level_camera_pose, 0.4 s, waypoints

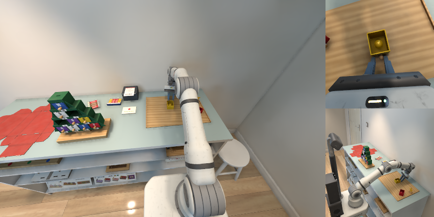R 63 561 671, -6 87 -49, -99 0 11, 24. Base. Camera 584, 0 69 72, 100 0 0
R516640418494587451401500511024 B500500500

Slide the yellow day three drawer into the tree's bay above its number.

R516640418494587451401500511000
